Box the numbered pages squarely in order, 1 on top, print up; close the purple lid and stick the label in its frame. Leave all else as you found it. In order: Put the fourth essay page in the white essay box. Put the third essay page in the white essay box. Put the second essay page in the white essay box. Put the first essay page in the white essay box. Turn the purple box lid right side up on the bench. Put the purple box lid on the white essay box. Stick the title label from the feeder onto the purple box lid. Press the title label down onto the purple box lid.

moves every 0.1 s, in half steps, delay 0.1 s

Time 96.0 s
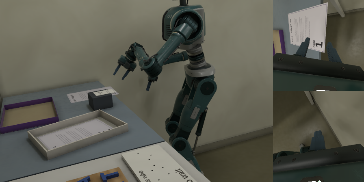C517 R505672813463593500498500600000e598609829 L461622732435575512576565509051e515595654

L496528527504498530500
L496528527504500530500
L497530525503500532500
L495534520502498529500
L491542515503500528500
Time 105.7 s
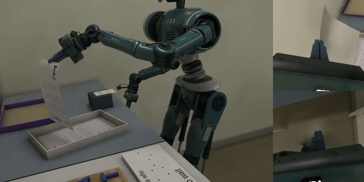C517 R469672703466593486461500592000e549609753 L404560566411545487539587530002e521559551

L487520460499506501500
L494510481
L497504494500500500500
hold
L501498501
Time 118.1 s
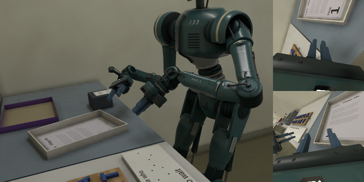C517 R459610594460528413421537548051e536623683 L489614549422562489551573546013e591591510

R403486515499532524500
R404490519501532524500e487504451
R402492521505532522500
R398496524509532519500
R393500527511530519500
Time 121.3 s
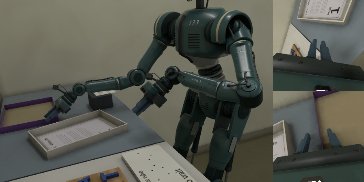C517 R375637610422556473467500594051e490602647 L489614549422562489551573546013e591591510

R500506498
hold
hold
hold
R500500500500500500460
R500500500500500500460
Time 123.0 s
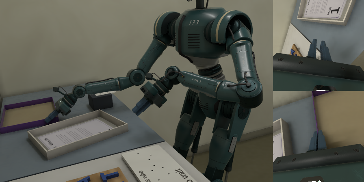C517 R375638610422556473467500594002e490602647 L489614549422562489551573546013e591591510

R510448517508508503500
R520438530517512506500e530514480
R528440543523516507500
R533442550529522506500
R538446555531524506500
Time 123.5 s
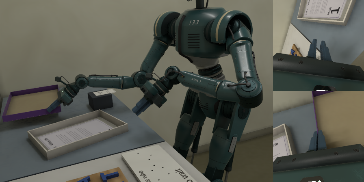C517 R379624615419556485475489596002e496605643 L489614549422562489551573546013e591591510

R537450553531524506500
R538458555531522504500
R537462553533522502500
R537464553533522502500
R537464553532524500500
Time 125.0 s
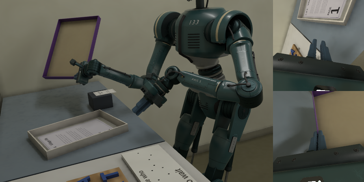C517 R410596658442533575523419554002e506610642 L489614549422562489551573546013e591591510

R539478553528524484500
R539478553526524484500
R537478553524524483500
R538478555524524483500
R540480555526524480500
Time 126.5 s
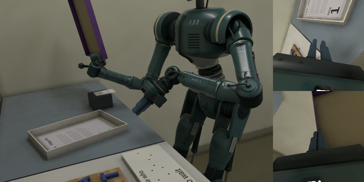C517 R443581702509486599477403489002e508617658 L489614549422562489551572546013e591591510

R547482564518510469500
R549482566518508467500
R550486568518504467500
R550492568516502468500
R549504566516500468500
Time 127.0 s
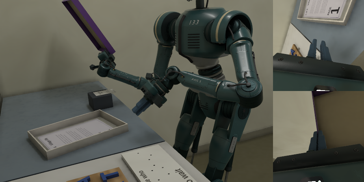C517 R455577719508469595448418477002e523622671 L489614549422562489551573546013e591591510

R549518566516500468500
R544530559518500465500
R537536548516502468500
R527542535516502468500
R517550522516500466500
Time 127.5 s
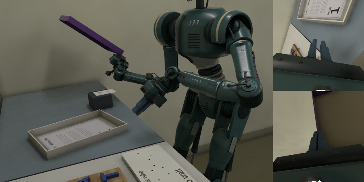C517 R465582734497455589427440468002e541623682 L489614549422562489551573546013e591591510

R510564513516500466500
R505578507514502468500
R503594504514502470500
R500606500514500468500
R500610500514500468500
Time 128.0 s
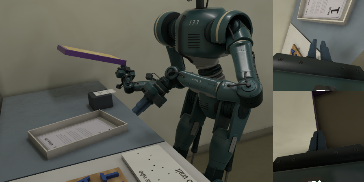C517 R468604737481446582412473461002e554621687 L489614549422562489551573546013e591591510

R500608500512500470500
R500602500509500477500
R500592500508500483500
R500574500505500489500
R500554500
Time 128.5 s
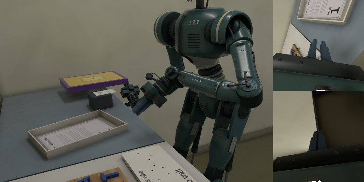C517 R468629737468444576408498460002e551621688 L489614549422562489551573546013e591591510

R500532500
R500518500
R500508500
hold
hold
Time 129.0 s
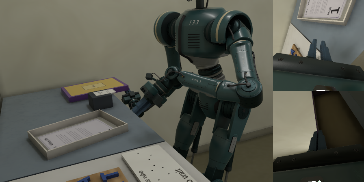C517 R468637737467444576408500460002e546622688 L489614549422562489551573546013e591591510

hold
R500504500
R500508500
R500510500
R500508500
R500510500
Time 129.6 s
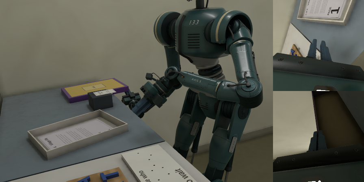C517 R468639737467444576408500460002e545622687 L489614549422562489551573546013e591591510

R500498500
hold
hold
R500500500
hold
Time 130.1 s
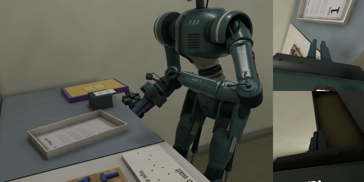C517 R468639737467444576408500460002e545622688 L489614549422562489551573546013e591591510

hold
R500500500500500500526
hold
R500500500
hold
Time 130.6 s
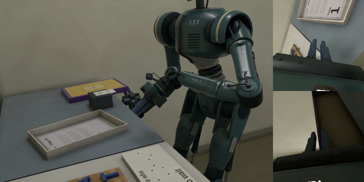C517 R468639737467444576408500460024e544622688 L489614549422562489551573546013e591591510

hold
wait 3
R503504494
R504508487
R509516477
R514524468
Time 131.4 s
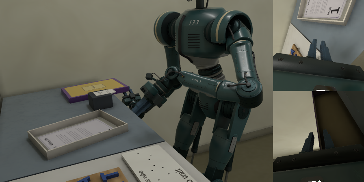C517 R469640735467444576408500460028e544622686 L489614549422562489551573546013e591591510

R520534457
R523538448
R523540446
R523538448
R517530459
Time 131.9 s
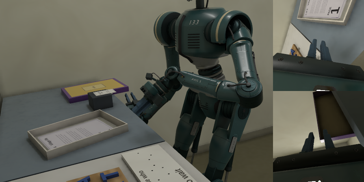C517 R474650723467444576408500460028e542624679 L489614549422562489551573546013e591591510

R512520472
R504508487
R502502498
hold
hold
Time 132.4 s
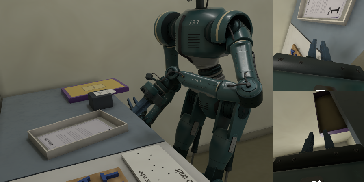C517 R476653718467444576408500460028e540624677 L489614549422562489551573546013e591591510

hold
R500500500
B500498498
B500493494
B501488490
B501484486
B502480483
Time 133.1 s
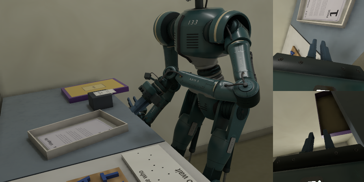C517 R476653723468444576408500462028e539624681 L485614554422562491552573545013e585591513

B502475479
B502472476
B501469473
B501466471
B502464469
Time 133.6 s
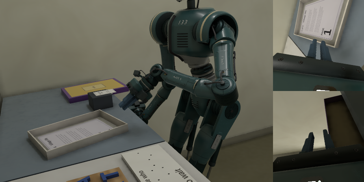C517 R477653743475444579405500470028e536624697 L471614574422562497556572540013e566591526

B502463468
B502462467
B501461467
B502462467
B502463468
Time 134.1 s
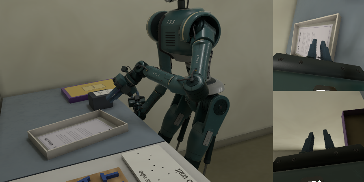C517 R481653772484444581402500481028e534624719 L455614604422562507560573533013e543591546

B502465469
B501467472
B501469474
B502472476
B502476479
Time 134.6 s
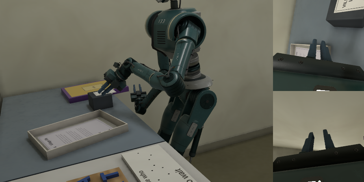C517 R486653795492444582400500491028e534624735 L444614631423562514563573527013e528591561

B501481483
B501485487
B501489491
B500494495
hold
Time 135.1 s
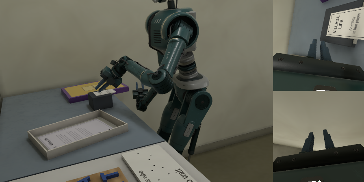C517 R491653809497444583400500497028e535624746 L438614647424562519565573523013e519591573

hold
hold
hold
hold
hold
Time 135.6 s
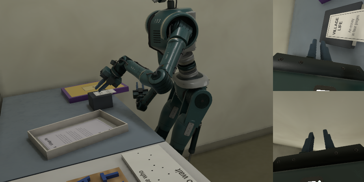C517 R491653809498444583400500497028e535624746 L439614647424562519565573523013e519591573

R498490508503496501540 L498500508500504500540
R492480518507490500540 L494500517497508499540
R487464530512480500540 L490498531496512500540
R482452538513472499540 L487498542494518501540
R476442539515468498536 L486498547493520500540
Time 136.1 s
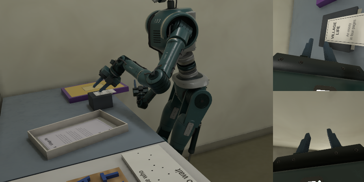C517 R489648813490439578401500487054e538623749 L437614652425562523566573517036e516591574

R469440534515466498500 L487498549491522501540
R463440524515464498500 L485498550491522501536
R458442515514464497500 L487498549491522501500
R453446506510462494500 L488496548491522501500
R449448499508462493500 L490496547490522499500
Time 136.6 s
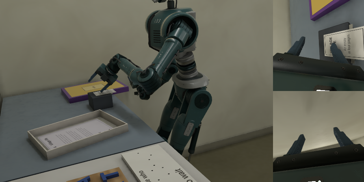C517 R478631820462430561412507454085e551618764 L433614666431565533567574496085e505590582

R446450490508462493500 L492498546490522499500
R441452485506462494500 L492498546490522499500
R439458478504464491500 L493500543488522500500
R435460471503464489500e509480536 L493500541488520500500
R431462464501462490500 L497502539488520500500
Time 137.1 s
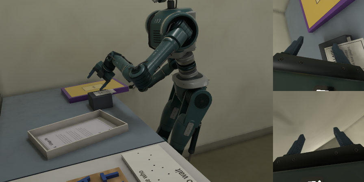C517 R463619815440432541433516428085e555612776 L431613678439569539565572475085e496586589

R428464458500462488500 L498504536486520499500
R426468455499464487500 L497506534486520499500
R425470449499464487500 L499506535486518499500
R424474444500464484500 L500506532485518497500
R422476441499466482500 L499508531485518497500
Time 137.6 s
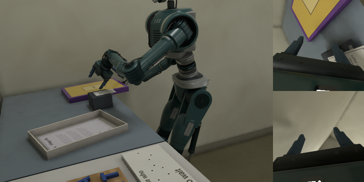C517 R443610802422440518463522410085e552607787 L431615687447575540559567454085e488582596

R423478438498466480500 L500510528485518497500
R423480434500466479500 L501508530485518497500
R425482434501468478500 L501506530485518497500
R427486433502470476500e460482527 L501508530485518497500
R430488434501472474500 L501506530485516497500
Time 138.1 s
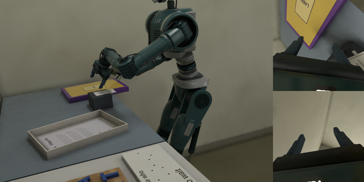C517 R425606787411455496492525404085e544602794 L431617694454581537552558438085e483579603

R432490438502474471500 L502504531484516496500
R436494440504474470500 L503504533484518496500
R439498445505476469500 L503502533485518497500
R444502451506480467500 L503500533486518499500
R449506460508482466500 L503498533485518497500
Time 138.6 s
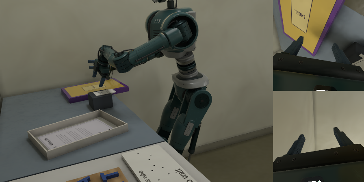C517 R407604771406480474521526406085e531596802 L432618703462587532542547422085e478574614

R455510466508484466500 L503496533485518497500
R460512475510486465500 L504494530486516499500
R466516480509490463500 L503506517488512500500
R472516488507492464500 L500516507491508501500
R477518492506494467500 L497528502
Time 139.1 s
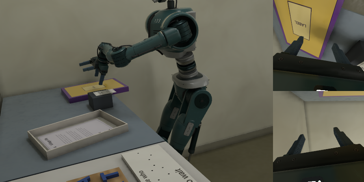C517 R396608764409516462541522411085e515583809 L432619710467591525531535412085e475570625

R483516498505496472500 L497534502
R491516501505496476500 L498532504
R494512501504498479500 L496524505500500500500
R494512501503498482500e473458506 L499516505
R497514502502498480500e472458504 L498510504
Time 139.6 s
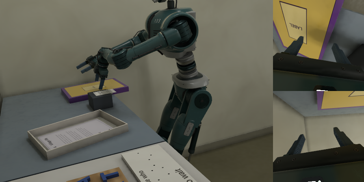C517 R393611765415535462546516413085e508572811 L431626710467591524530534411085e476573627

R497512506502500480500e479464503 L499504503
R500514504503500477500e486484499
R503516505504498475500
R504520507503498468500 L500500500
R507522505501498465500
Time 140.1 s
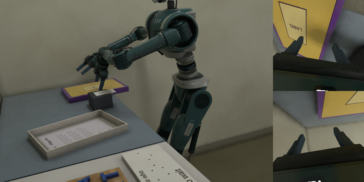C517 R393615767424553462549508413085e503565812 L431627711467591524530535411085e476573627

R510520506501498462500
R515518505501498462500
R518516503501498462500
R522514501501498462500
R524512502503498461500
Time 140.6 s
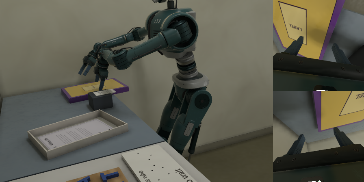C517 R396620768447575462550491414085e497566809 L431627711467591524530535411085e476573627

R528506500502498460500
R529500497500496461500
R530494499501496462500
R530488496501494462500
R529488490502494467500
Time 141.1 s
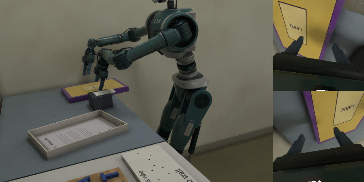C517 R405619768481590461545473415085e488566804 L431627711467591524530535411085e476573627

R524496482503494473500
R517518477503496482500
R508536477501496490500
R503542485
R501534495
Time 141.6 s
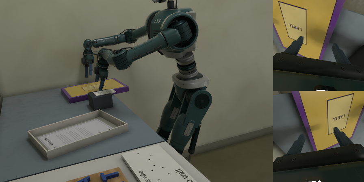C517 R408624763496592461544467416085e484568800 L431627711467591524530535411085e476573627

R502518499
hold
hold
R499508503 L500508500
R498516504 L499516498
R498528504 L500528500
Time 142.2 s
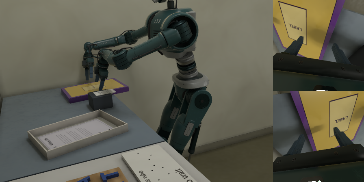C517 R408627763495592462544467416085e484569799 L431627711467591524530535411085e476574627

R499534503 L498536501
R501534497 L497536506
R503528494500502500500 L496528509
R504516491 L496516509
R505506493 L497506506
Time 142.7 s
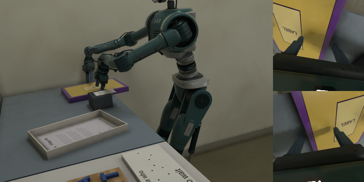C517 R409636762495592462544467416085e484573797 L431636712467591524530535411085e478577630

R502502496 L499500505
hold
hold
L499500498
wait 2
R501500497 L499500503
R503500494 L497500506
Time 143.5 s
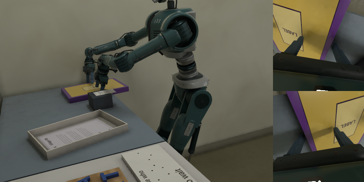C517 R409636762495592462544467416085e484573797 L430636713467591524530535411085e478577631

R504500491 L496500509
R504500491 L496500509
R504500491 L496500509
R505500488 L495500512
hold
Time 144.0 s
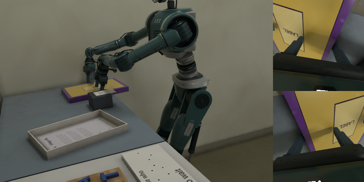C517 R409636760495592462543468416086e484573798 L429636714468592523531534411086e478577633

hold
R505500488496498498500
L497498511
R505500488
hold
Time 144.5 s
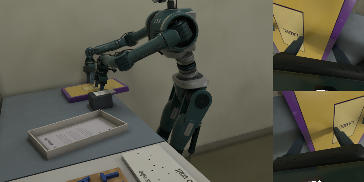C517 R410636760495593463543469415087e484572798 L429636715468592522531532411087e478577634

hold
R504494486 L499492510
R504484486 L499482510
R505468488 L499464510
R505450488 L499446510
R505430488 L501428509
